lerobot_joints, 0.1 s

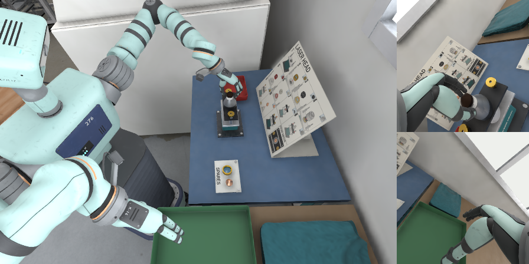R joints 118 71 -77 117 -125 99 -136, 480 -139 351, 0 0 -100, 100 0 0, 81, tips 13 -10 103, 18 89 104, 3 90 105. L joints 112 113 -110 124 -124 57 -145, 447 411 202, 0 0 -100, -99 -13 0, 35, tips 13 -15 105, 18 -63 106, 4 -63 105. Torso joints 225. Base. Camera 636 -160 801, -32 48 -82, 91 41 -11
{"right_j1.pos": 118.1, "right_j2.pos": 70.6, "right_j3.pos": -77.3, "right_j4.pos": 117.0, "right_j5.pos": -125.5, "right_j6.pos": 98.9, "right_j7.pos": -136.0, "right_grip.pos": 100, "right_thumb_x.pos": 12.6, "right_thumb_y.pos": -10.3, "right_thumb_z.pos": 103.3, "right_index_x.pos": 17.8, "right_index_y.pos": 89.0, "right_index_z.pos": 104.3, "right_middle_x.pos": 3.4, "right_middle_y.pos": 89.6, "right_middle_z.pos": 105.3, "left_j1.pos": 111.6, "left_j2.pos": 112.7, "left_j3.pos": -109.8, "left_j4.pos": 124.5, "left_j5.pos": -123.7, "left_j6.pos": 57.4, "left_j7.pos": -144.8, "left_grip.pos": 44, "left_thumb_x.pos": 12.6, "left_thumb_y.pos": -15.2, "left_thumb_z.pos": 104.6, "left_index_x.pos": 17.6, "left_index_y.pos": -63.0, "left_index_z.pos": 105.5, "left_middle_x.pos": 3.7, "left_middle_y.pos": -62.9, "left_middle_z.pos": 105.3, "t1.pos": 225.0, "forward.pos": 0.0, "left.pos": 0.0, "turn_left.pos": 0.0}

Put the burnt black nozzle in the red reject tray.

{"right_j1.pos": 118.1, "right_j2.pos": 70.6, "right_j3.pos": -77.3, "right_j4.pos": 117.0, "right_j5.pos": -125.5, "right_j6.pos": 98.9, "right_j7.pos": -136.0, "right_grip.pos": 100, "right_thumb_x.pos": 12.6, "right_thumb_y.pos": -10.3, "right_thumb_z.pos": 103.3, "right_index_x.pos": 17.8, "right_index_y.pos": 89.0, "right_index_z.pos": 104.3, "right_middle_x.pos": 3.4, "right_middle_y.pos": 89.6, "right_middle_z.pos": 105.3, "left_j1.pos": 111.5, "left_j2.pos": 112.6, "left_j3.pos": -109.7, "left_j4.pos": 124.3, "left_j5.pos": -123.8, "left_j6.pos": 57.8, "left_j7.pos": -145.2, "left_grip.pos": 44, "left_thumb_x.pos": 12.7, "left_thumb_y.pos": -15.0, "left_thumb_z.pos": 104.6, "left_index_x.pos": 17.7, "left_index_y.pos": -63.1, "left_index_z.pos": 105.5, "left_middle_x.pos": 3.7, "left_middle_y.pos": -63.0, "left_middle_z.pos": 105.3, "t1.pos": 225.0, "forward.pos": 0.0, "left.pos": 0.0, "turn_left.pos": 0.0}
